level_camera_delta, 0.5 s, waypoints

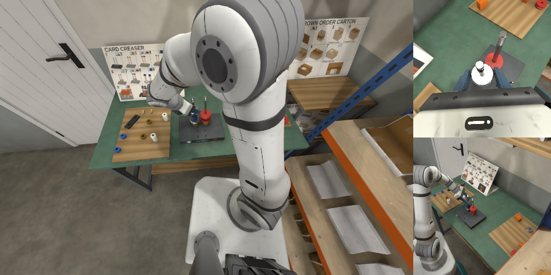R -63 490 469, 45 76 46, 72 -1 -69, 54. Base. Camera 646, 0 85 53, 100 0 0

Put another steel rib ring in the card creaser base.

R500543499500500500490 B500500500
